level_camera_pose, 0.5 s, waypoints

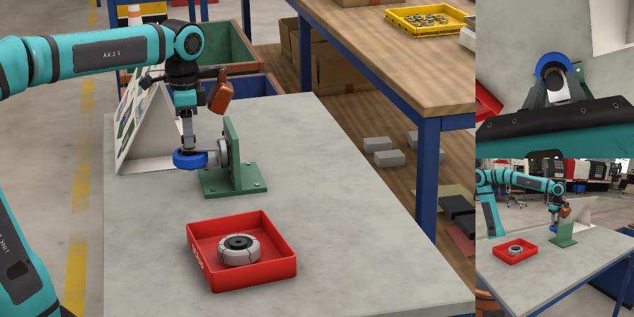R -148 644 1645, 0 100 0, -9 0 100, 41. Camera 763, -2 39 92, 100 6 0
R463661661500600500491500600041

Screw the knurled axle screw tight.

R463661661500600500409500541041
